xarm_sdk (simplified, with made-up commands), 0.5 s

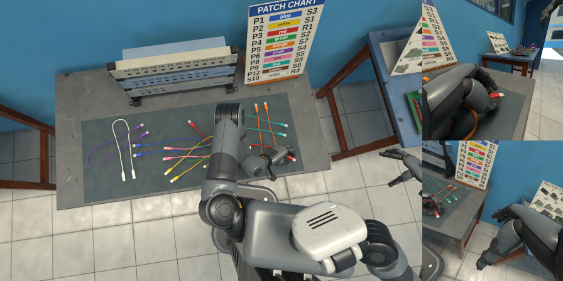R 310 -420 224, -7 29 -95, 98 18 -2, 96, tips 17 -13 122, 29 106 123, 6 107 125, -18 107 121. L 343 -101 22, -4 -69 -72, -88 37 -30, 19, tips 17 -29 123, 25 -64 125, 6 -65 125, -13 -40 65. Base. Camera 126 240 1196, 21 3 -98, 12 -99 0
right.set_servo_cartesian([309.9, -419.8, 223.6, -178.9, -17.6, 100.1])
right.set_gripper_position(850)
right.move_thumb(16.9, -12.8, 121.9)
right.move_index(29.1, 106.1, 123.5)
right.move_middle(5.6, 107.1, 124.6)
right.move_ring(-18.0, 106.9, 121.0)
left.set_servo_cartesian([343.0, -100.7, 21.5, -157.3, -38.3, -127.1])
left.set_gripper_position(172)
left.move_thumb(16.8, -28.6, 123.3)
left.move_index(25.1, -64.1, 124.6)
left.move_middle(5.6, -65.0, 124.7)
left.move_ring(-13.2, -40.5, 65.0)
base.move(0.0, 0.0, 0.0)

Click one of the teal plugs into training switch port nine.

right.set_servo_cartesian([309.9, -419.7, 223.7, -178.9, -17.6, 100.1])
right.move_thumb(16.8, -12.7, 121.9)
right.move_index(29.1, 105.9, 123.5)
right.move_middle(5.6, 107.0, 124.6)
right.move_ring(-18.0, 106.8, 121.1)
left.set_servo_cartesian([343.0, -100.9, 23.9, -157.3, -38.3, -127.1])
left.set_gripper_position(178)
left.move_thumb(16.5, -28.3, 123.3)
left.move_index(25.0, -64.9, 124.6)
left.move_middle(5.6, -64.9, 124.7)
left.move_ring(-13.3, -40.3, 66.6)
